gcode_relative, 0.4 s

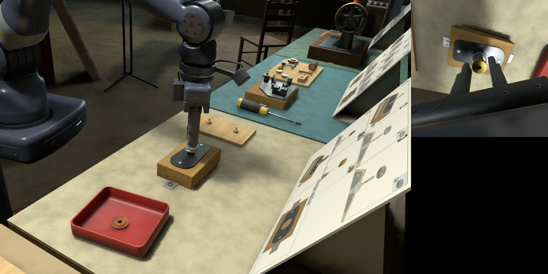R 564 -100 86, 1 0 -100, 29 -96 1, 33. Camera 702 -700 424, -16 86 -49, 97 23 9

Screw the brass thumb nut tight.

G91 G1 X0.2 Y0.0 Z6.0 A0.0 B0.0 C0.0 S69.9
